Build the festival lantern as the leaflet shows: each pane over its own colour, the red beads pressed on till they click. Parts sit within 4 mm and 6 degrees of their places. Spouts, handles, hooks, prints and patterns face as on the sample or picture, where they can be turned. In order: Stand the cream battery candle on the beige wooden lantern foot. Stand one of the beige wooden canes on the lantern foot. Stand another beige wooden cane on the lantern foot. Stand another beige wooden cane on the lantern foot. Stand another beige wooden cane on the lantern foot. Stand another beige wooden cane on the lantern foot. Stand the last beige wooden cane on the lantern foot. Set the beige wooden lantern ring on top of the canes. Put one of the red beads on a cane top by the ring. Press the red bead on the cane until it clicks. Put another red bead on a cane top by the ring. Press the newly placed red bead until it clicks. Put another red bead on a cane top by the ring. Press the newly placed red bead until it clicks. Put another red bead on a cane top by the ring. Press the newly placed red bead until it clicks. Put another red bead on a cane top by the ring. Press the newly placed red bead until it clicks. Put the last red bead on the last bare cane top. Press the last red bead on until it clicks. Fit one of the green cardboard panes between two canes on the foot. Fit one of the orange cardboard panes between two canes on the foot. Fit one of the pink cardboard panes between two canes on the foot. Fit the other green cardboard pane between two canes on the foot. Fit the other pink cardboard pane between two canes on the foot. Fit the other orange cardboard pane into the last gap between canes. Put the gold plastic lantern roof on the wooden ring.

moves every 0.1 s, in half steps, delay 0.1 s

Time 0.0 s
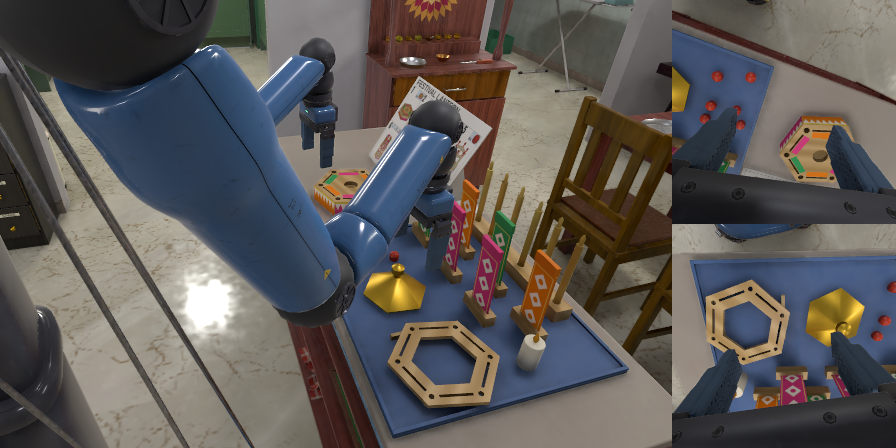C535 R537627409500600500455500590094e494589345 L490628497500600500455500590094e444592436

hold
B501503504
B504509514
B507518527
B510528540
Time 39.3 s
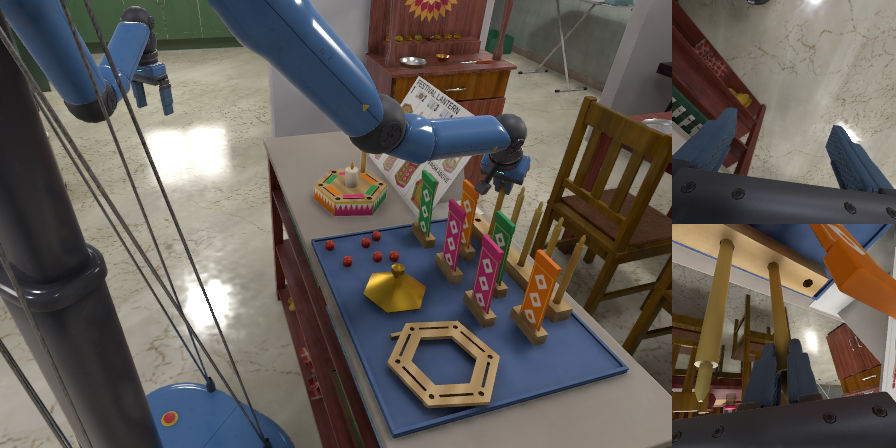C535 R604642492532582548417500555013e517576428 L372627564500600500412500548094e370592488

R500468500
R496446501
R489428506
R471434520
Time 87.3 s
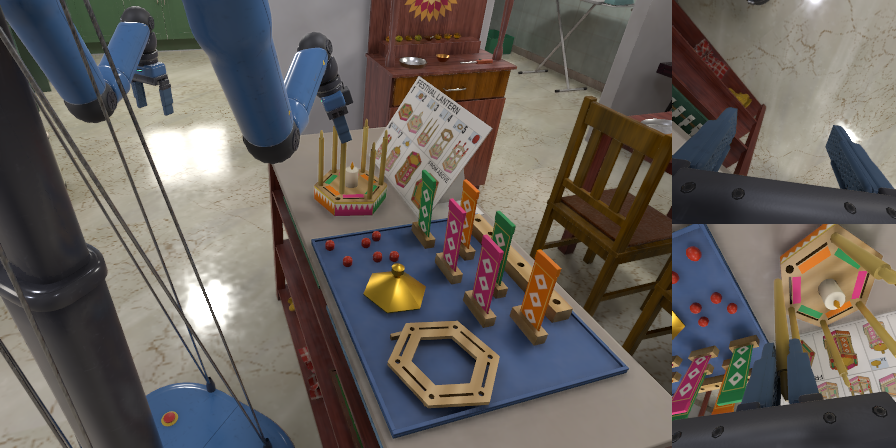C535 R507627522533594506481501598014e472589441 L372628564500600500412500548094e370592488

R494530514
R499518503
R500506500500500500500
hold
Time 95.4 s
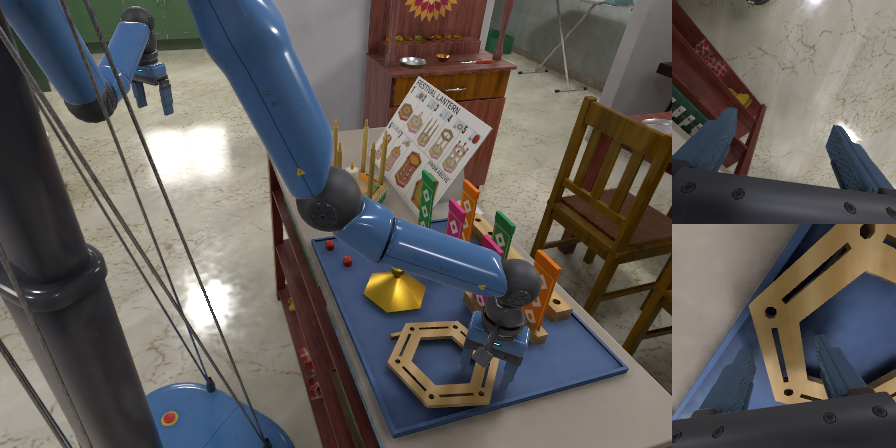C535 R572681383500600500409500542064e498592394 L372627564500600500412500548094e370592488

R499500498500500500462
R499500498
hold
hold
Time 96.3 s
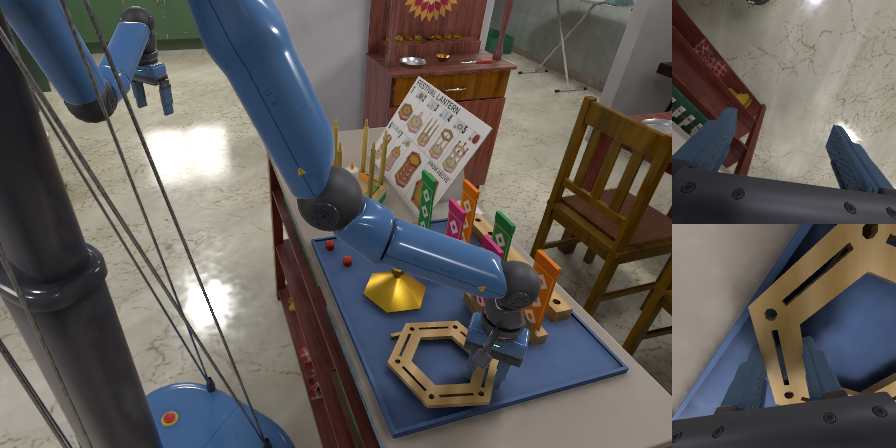C535 R572681383500600500409500542038e498592394 L372627564500600500412500548094e370592488

R497466505
R491450524500504500500
R481438546500510500500
R474438569500512500500
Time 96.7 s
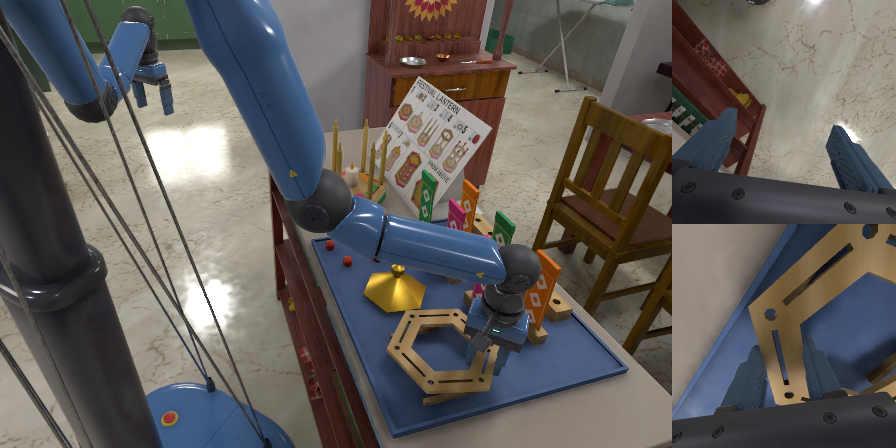C535 R570673387501600500410500544038e494594395 L373627564500600500412500548094e370592488

R469444586501514502500
R465448593501516502500
R465448593502516499500
R465452593502516499500
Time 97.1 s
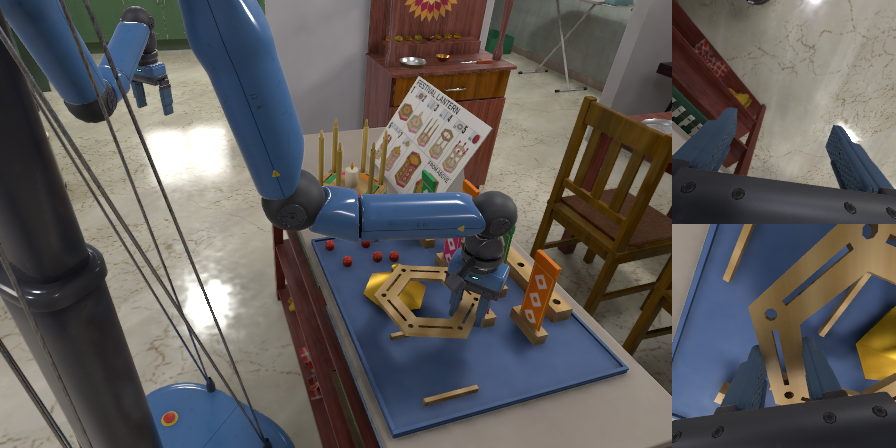C535 R564662403501600500415501553038e484597400 L372627564500600500412500548094e370592488

R465454593503518501500
R464456596504518501500
R462460598504518499500
R462462598504518499500
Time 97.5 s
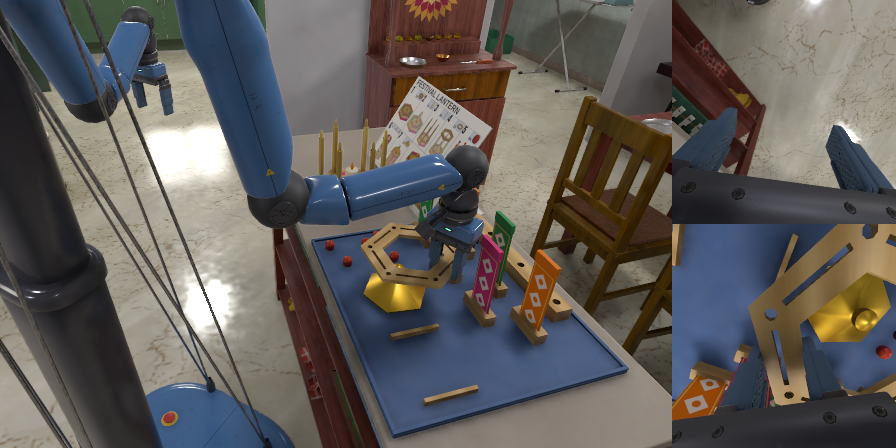C535 R557651423501600501423501563038e478598403 L372627564500600500412500548094e370592488

R460462599504518499500
R460462599502520499500
R462462598502520499500
R463462600504518499500
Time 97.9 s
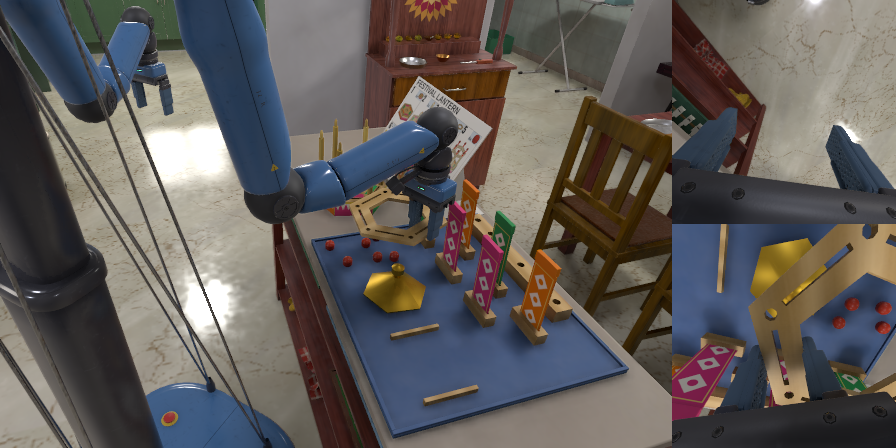C535 R547642447504600501434502575038e476598407 L372627564500600500412500548094e370592488

R463462600504518499500
R462462598504518499500
R462462598504518499500
R461464601504520499500
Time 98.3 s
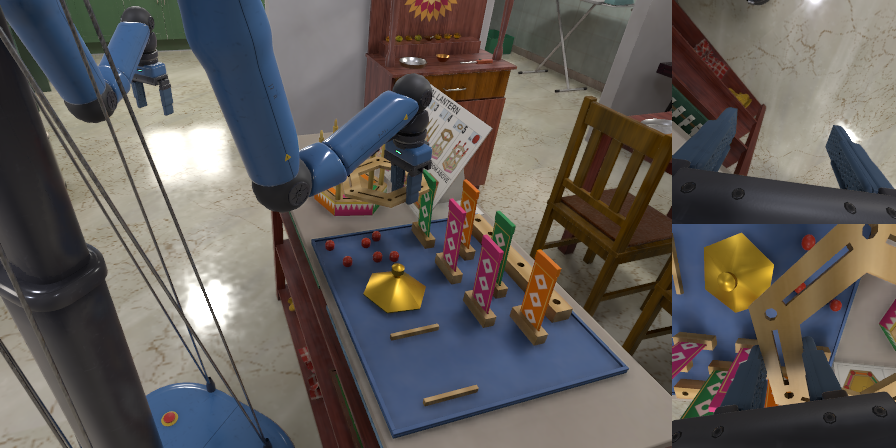C535 R539634469506600503445501584038e479597414 L372627564500600500412500548094e370592488

R461466601502520499500
R461470601503522501500
R461474601501522504500
R459480600501524504500
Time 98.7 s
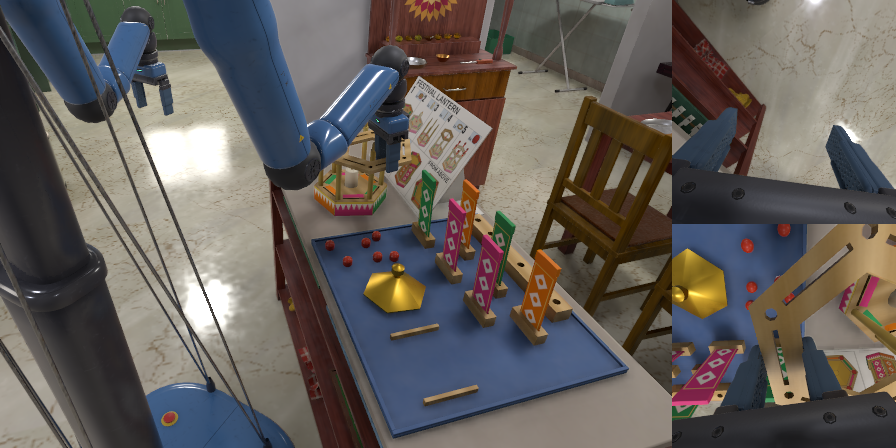C535 R530627491506600502460501592038e482594426 L372627564500600500412500548094e370592488

R459484601501526504500
R459490601500528506500
R459494600500528506500
R462502590502524506500
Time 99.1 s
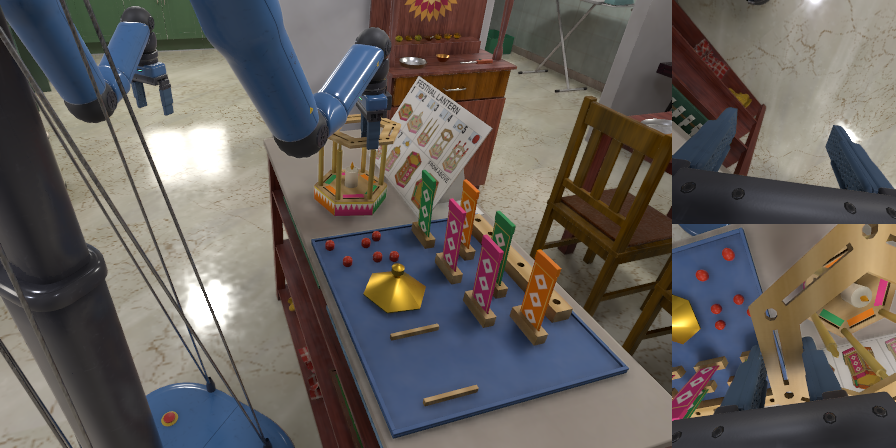C535 R521624513503600500479501598038e484586442 L372627564500600500412500548094e370592488

R469512573502520506500
R482522543501512504500
R495528516503506501500
R501518502
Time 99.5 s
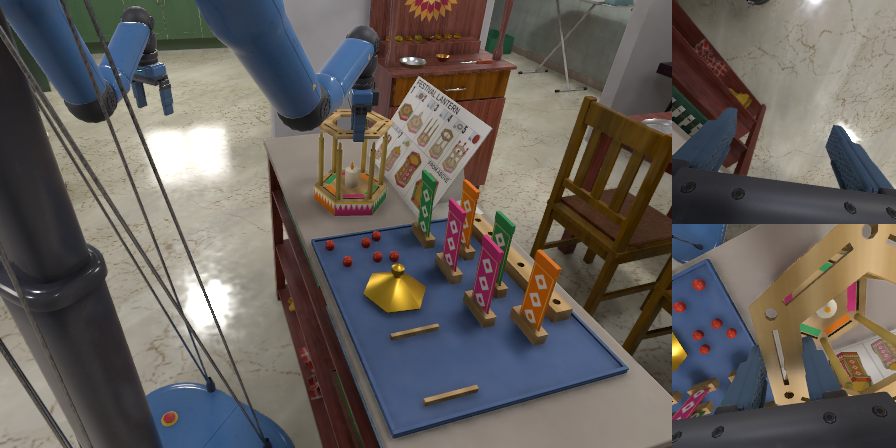C535 R515628527500600499492501600038e485578453 L372628564500600500412500548094e370592488

R501506497
hold
hold
R498502501
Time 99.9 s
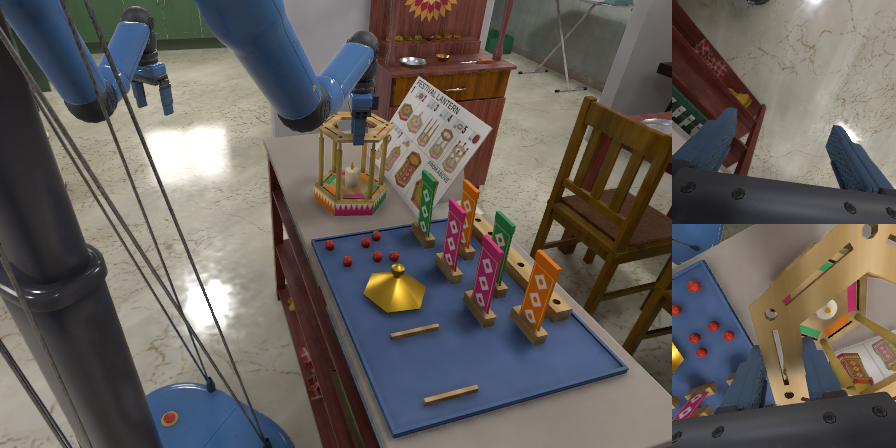C535 R515630527500600500492500600038e485579453 L372627564500600500412500548094e370592488

R498506501
R500510500
R500512500
R500518500
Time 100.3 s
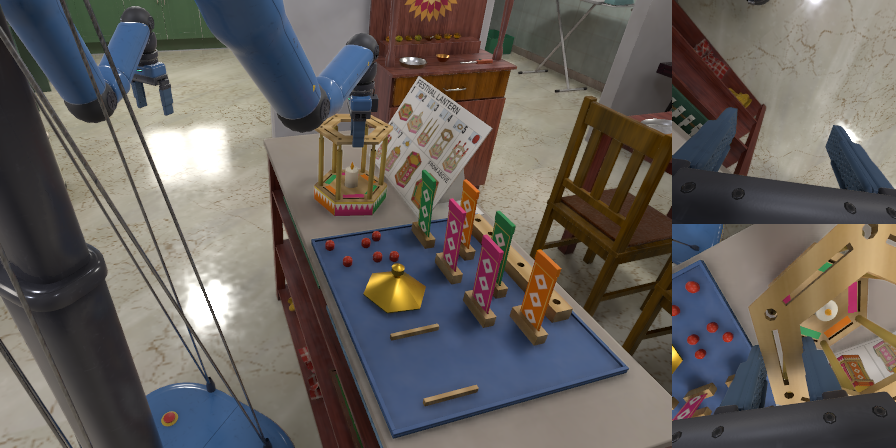C535 R515632527500600500492500600038e485579453 L372628564500600500412500548094e370592488

R500524500
R499526498
R499522498
R500512500
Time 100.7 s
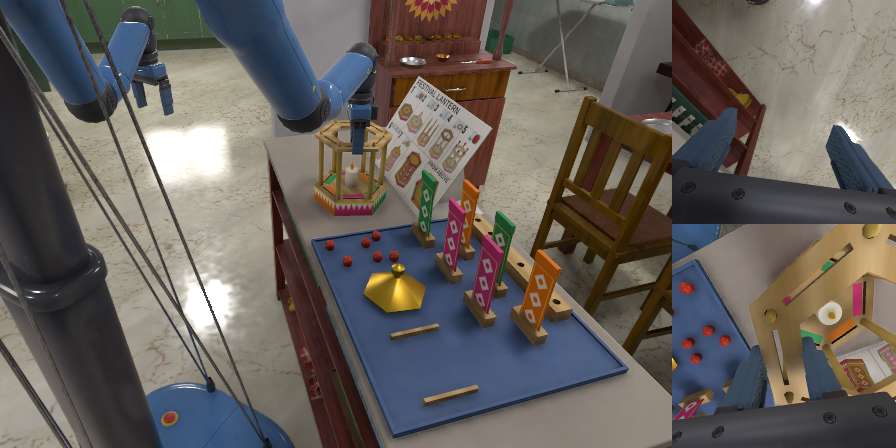C535 R515637527500600500492500600038e485579453 L372627564500600500412500548094e370592488

hold
hold
hold
R500502500
R500500500500500500518
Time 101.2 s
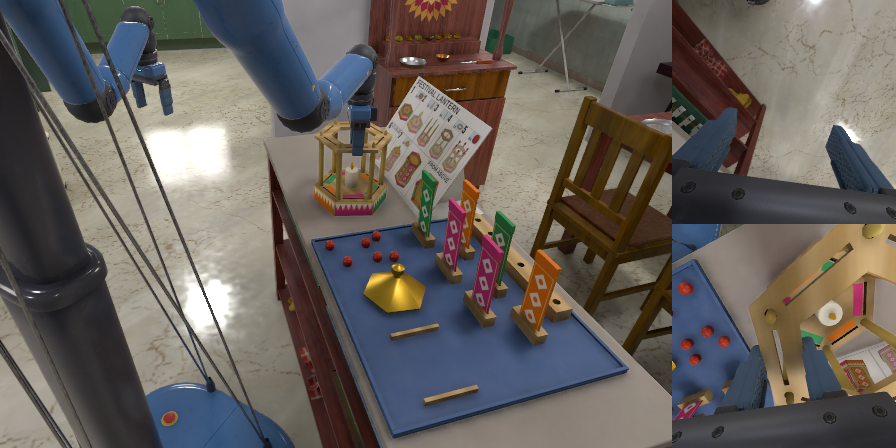C535 R515637527500600500492500600038e485579453 L372627564500600500412500548094e370592488

hold
hold
hold
hold
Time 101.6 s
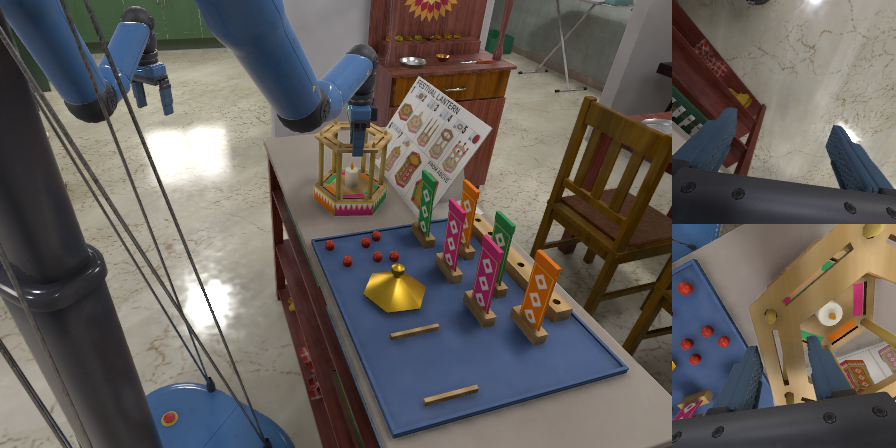C535 R515637527500600500492500600055e485579453 L372628564500600500412500548094e370592488

hold
R499496498
R499486498
R501470497
R503448495499496498500
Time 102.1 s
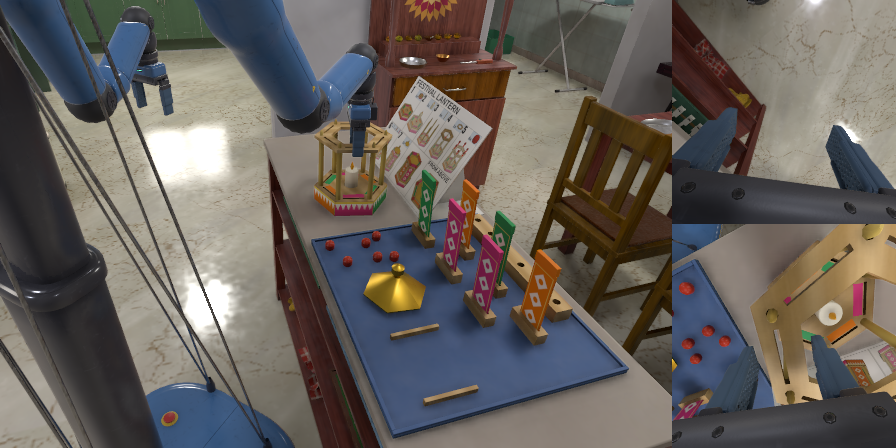C535 R515636527500600500492500600056e485579453 L372627564500600500412500548094e370592488

R502438487501492496500
R504458473502484493500
R506488460503476491500
R508512453503472489500
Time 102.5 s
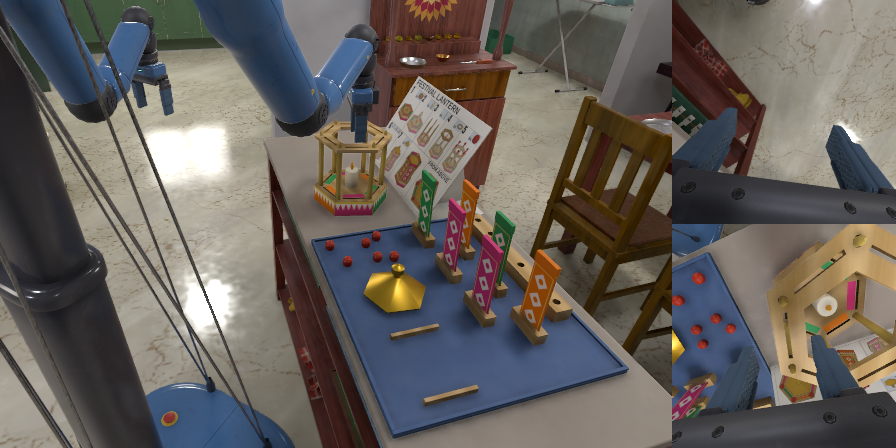C535 R516625524503600502485499599056e484581450 L372628564500600500412500548094e370592488

R511524448504470486500
R512530446506468486500
R512532446506466486486
R511538444504466486500
